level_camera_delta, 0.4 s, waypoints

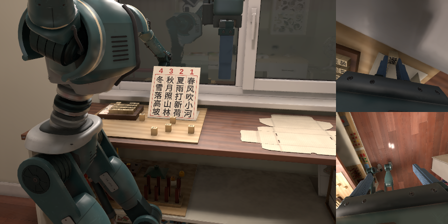R 108 86 591, 0 100 0, -17 0 -99, 110. L -19 399 1655, 1 100 -8, 100 0 4, 23. Base. Camera 478, 0 28 96, 100 0 0

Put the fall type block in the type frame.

R500500500 L464460519500527500477 B500500500
